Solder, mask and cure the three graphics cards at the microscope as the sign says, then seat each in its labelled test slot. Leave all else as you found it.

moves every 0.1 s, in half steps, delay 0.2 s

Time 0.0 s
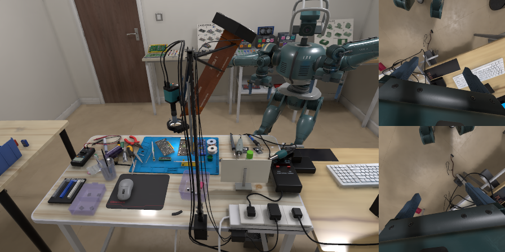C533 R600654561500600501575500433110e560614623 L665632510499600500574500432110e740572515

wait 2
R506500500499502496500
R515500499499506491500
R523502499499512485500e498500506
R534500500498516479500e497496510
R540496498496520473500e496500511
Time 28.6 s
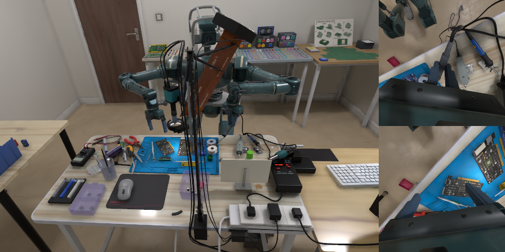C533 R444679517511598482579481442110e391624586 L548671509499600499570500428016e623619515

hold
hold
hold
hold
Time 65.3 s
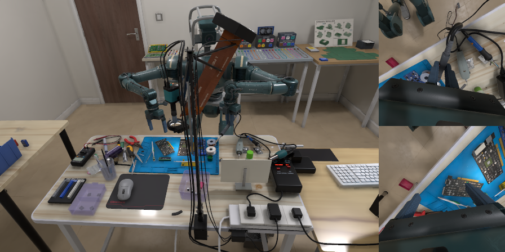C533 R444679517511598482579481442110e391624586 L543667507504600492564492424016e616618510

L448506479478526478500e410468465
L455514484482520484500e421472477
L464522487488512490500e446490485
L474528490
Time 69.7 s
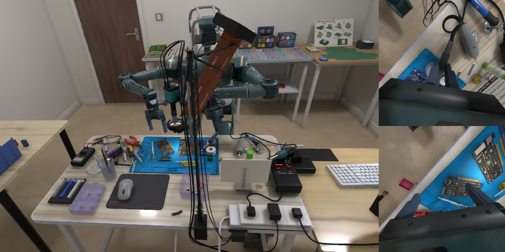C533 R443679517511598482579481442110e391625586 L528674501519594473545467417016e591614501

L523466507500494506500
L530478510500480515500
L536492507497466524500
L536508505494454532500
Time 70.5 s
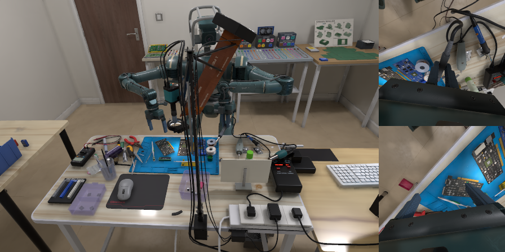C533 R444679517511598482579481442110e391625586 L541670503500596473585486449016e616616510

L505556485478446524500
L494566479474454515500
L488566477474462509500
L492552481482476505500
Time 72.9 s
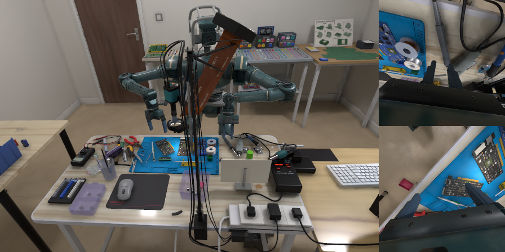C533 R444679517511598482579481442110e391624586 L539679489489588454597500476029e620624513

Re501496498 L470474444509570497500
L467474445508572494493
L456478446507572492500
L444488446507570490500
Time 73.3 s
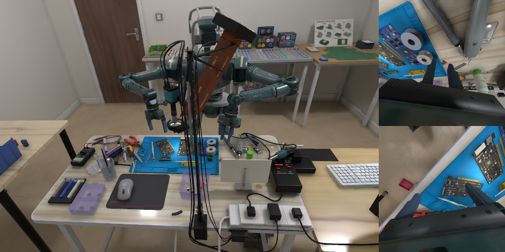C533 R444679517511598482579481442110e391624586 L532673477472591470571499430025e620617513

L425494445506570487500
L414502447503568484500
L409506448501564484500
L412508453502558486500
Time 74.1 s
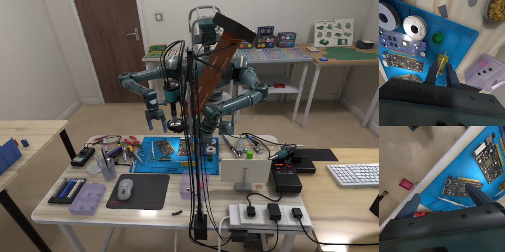C533 R443679517511598482579481442110e391624586 L499675457477597502492500400022e572619500

L492512499
hold
hold
hold
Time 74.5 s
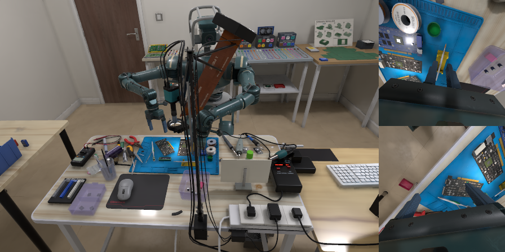C533 R444679517511598482579481442110e391624586 L496677457478598502489500401022e568621500

L494506500498500499497
L485516500
L476528503500498500500
L470536503
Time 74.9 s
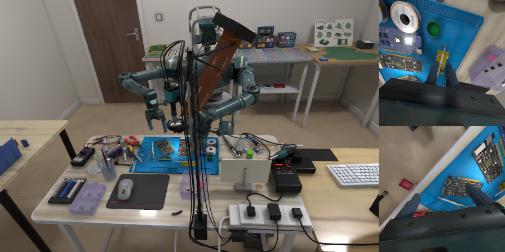C533 R444679517511598482579481442110e391624586 L494679457478598501489499401019e567622500

L474538502
L482532503
L491524501
L496514501
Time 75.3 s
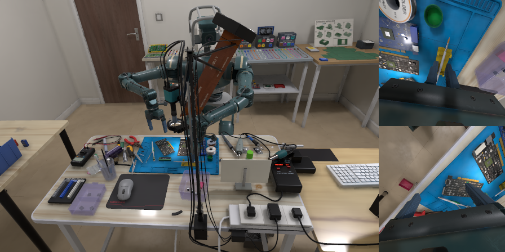C533 R443679517511598482579481442110e391624586 L489687458478598502490500400019e561626501

hold
L500502500
L500500500500500500481
hold
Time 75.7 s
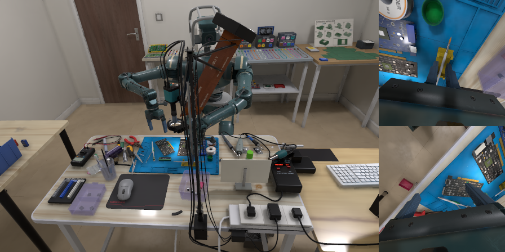C533 R444679517511598482579481442110e391624586 L488689458478598501490499400019e560627502

hold
hold
hold
hold
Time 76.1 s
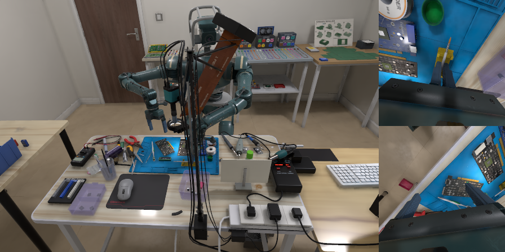C533 R444679517511598482579481442110e391624586 L488688458478598501490499400006e560627502

L503494499
L503484499499498502500e509486497
L509470497499488508500e534480492
L517460493500476513500
L524456491497466522500
L528458490493458529500
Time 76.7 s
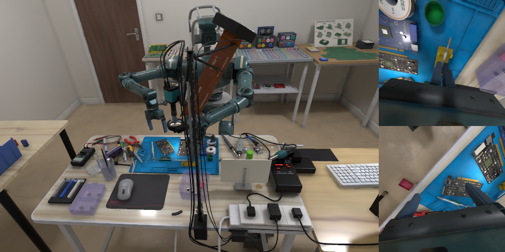C533 R443679517511598482579481442110e391624586 L490684457475597499497499400006e567623500

L530468493488456536500
L525478495483456539500
L523486499481458540500
L523488501479460539500
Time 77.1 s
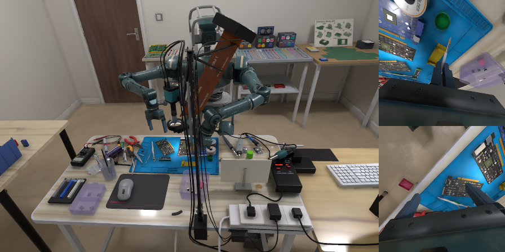C533 R444679517511598482579481442110e391624586 L496675455455587482529495405006e589623501

L524488503478460541500
L524488503479460539500
L523488501480462538500
L521490500481468532500
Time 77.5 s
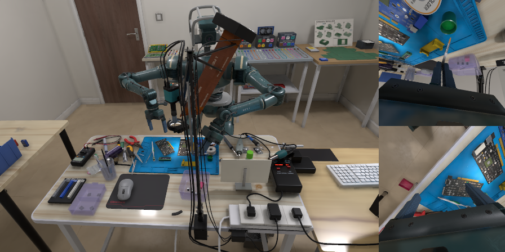C533 R444679517511598482579481442110e391624586 L501672455441566453559494419006e606630506

L515496499487478521500
L509500499492486512500
hold
L501500498499498502500
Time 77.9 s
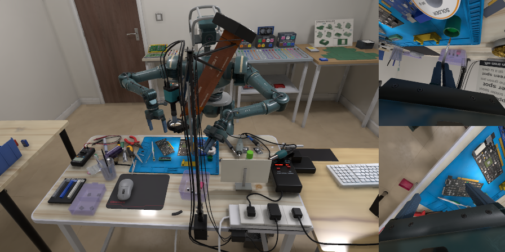C533 R444679517511598482579481442110e391624586 L505671456441547434575500434006e610641511

hold
hold
L501506503
L501514503
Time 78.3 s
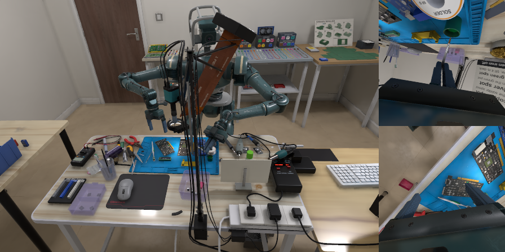C533 R443679517511598482579481442110e391624586 L506671455442546433576501435006e610641512

L502522501
L502526501
L502522501
L500514500
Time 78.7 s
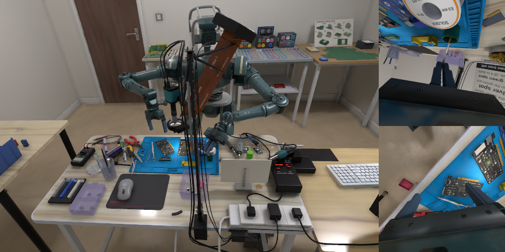C533 R444679517511598482579481442110e391624586 L506675456442546433576501435006e610644513

hold
hold
L501506503
hold
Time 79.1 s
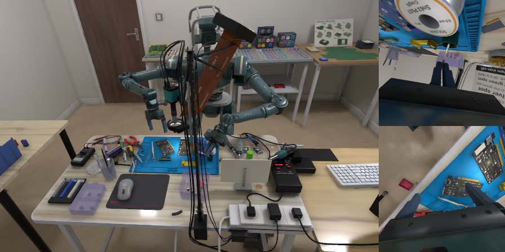C533 R444679517511598482579481442110e391624586 L506676456442545433576501435006e610645513

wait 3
L501498503500500500500
L501490503499500502500
L499476502497498503500
L496470505497492503500e495494494
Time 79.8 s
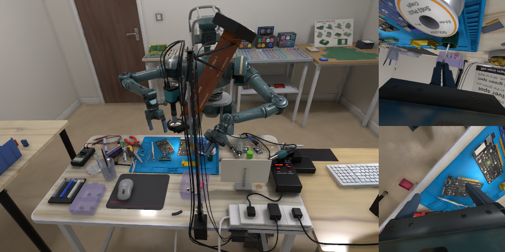C533 R444679517511598482579481442110e391624586 L506676456442545433576501435006e610645513

L491480514500478500500
L486494523505466497500
L484506531508456494500
L485516535510450495500
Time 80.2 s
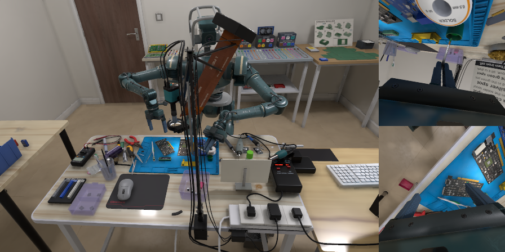C533 R444679517511598482579481442110e391624586 L505671458450545426583501444006e605647511

L489522534509448497500e404532491
L495524528508452496500
L498520520506462495500
L500514515504476499500
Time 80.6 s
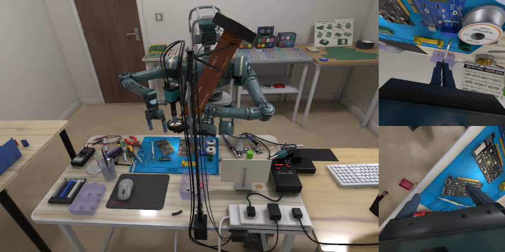C533 R443679517511598482579481442110e391624586 L502675465480551417598502478006e586654509

L502506507502488501500
hold
hold
L499504497
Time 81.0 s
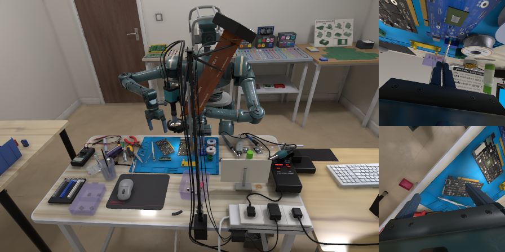C533 R444679517511598482579481442110e391624586 L502678468494554416600502494006e580656510

L499508496
L499512496501500498500
L499514496
L499512497
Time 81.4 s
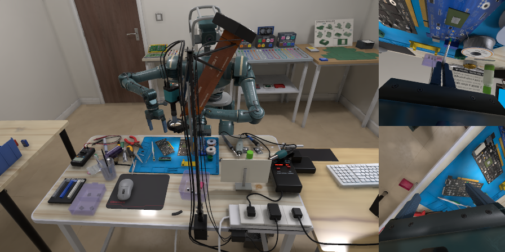C533 R444679517511598482579481442110e391624586 L502679467494554416600501494006e580656510

L499510497498502499500
hold
hold
L502504501
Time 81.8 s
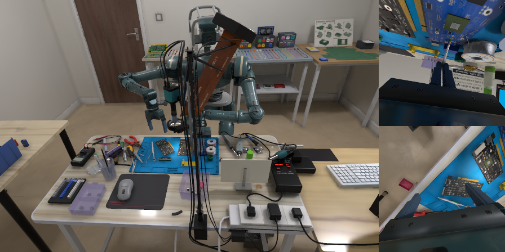C533 R444679517511598482579481442110e391624586 L501681467494553416600501493006e580657510

L501504498
hold
hold
hold
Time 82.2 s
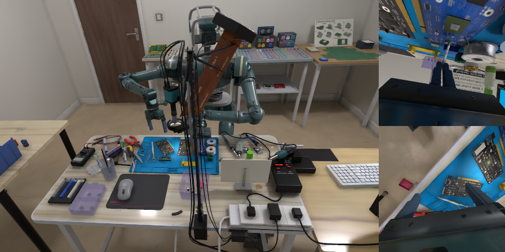C533 R444679517511598482579481442110e391624586 L501681466494554416600500493006e580657510

L501502498
hold
hold
L501500498
hold
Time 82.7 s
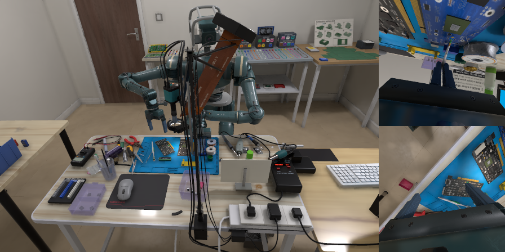C533 R443679517511598482579481442110e391624586 L502682466494554416600500493006e580657510

L499502496
hold
hold
hold
L501500498
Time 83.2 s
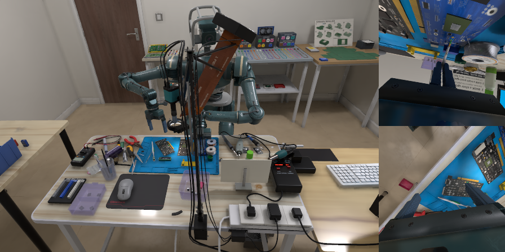C533 R444679517511598482579481442110e391624586 L502682466494554416600500493006e580657510

hold
L501502498
L499502497
hold
hold
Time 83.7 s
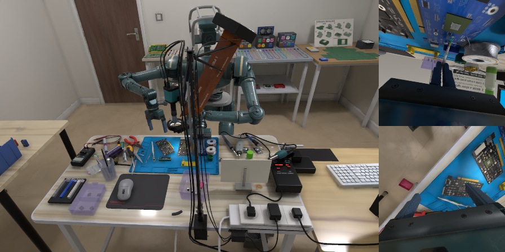C533 R444679517511598482579481442110e391624586 L502682465494554416600500493006e580657510

L501500498
hold
L501502498
L501502498
L501502498
hold
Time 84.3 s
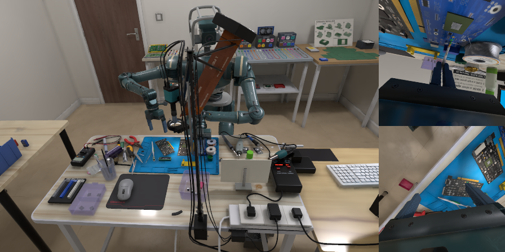C533 R444679517511598482579481442110e391624586 L501682465494554416600500493006e580657510

L501502498
L499500496
L499496496
L499490496
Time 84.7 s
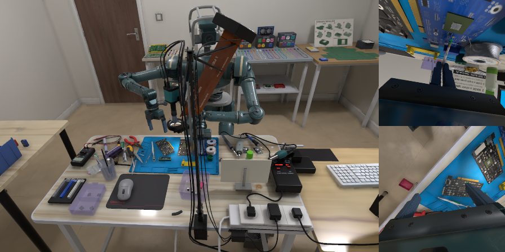C533 R444679517511598482579481442110e391624586 L501682464494554416600500493006e580657510

L499486497
L501488498
L501494498
Le499492496
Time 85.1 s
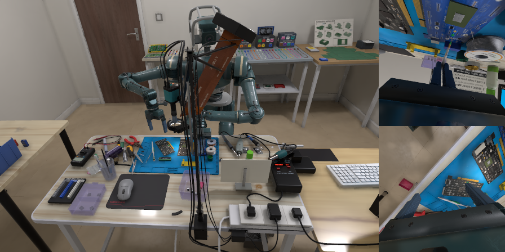C533 R444679517511598482579481442110e391624586 L501680464494554416600500493006e580656510

hold
hold
L498498506
L495496515
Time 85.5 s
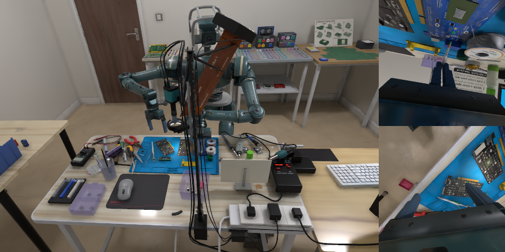C533 R444679517511598482579481442110e391624586 L501680464494554416600500493006e580655509

L485494529499504502500
L473494538499510502500
L461496544497512501500
L449498549496514501500
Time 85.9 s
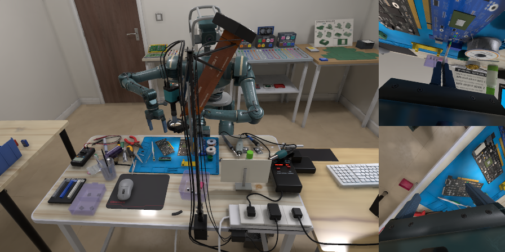C533 R444679517511598482579481442110e391624586 L498679469491553416599501490006e578656510

L446500550496516501500e465504504
L448500551497516501500e466500502
L449500549497516501500
L450502545498514499500
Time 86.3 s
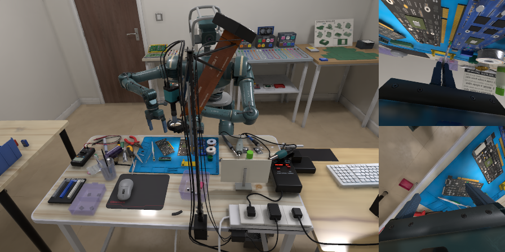C533 R444679517511598482579481442110e391624586 L487678480481551416598501479006e571658511

L453506535498512499500
L460506525497508501500
L472506514
L484506505
